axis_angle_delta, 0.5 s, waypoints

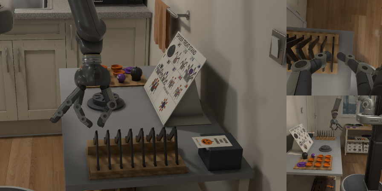R 413 -473 154, -1 -39 -92, -100 2 0, 13, tips 0 -20 176, 30 125 157, 0 17 178, -30 122 159. Base. Camera 263 -1825 781, 20 91 -37, 98 -21 3

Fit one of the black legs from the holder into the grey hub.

position: 0.2 -0.3 -2.9; rotation: 0.02 0.01 -1.00 0.5; gripper: 1.3; thumb: 0.0 0.0 0.0; index: 0.0 0.0 0.0; middle: 0.0 0.0 0.0; ring: 0.0 0.3 -0.3
base: 0.0 0.0 0.0
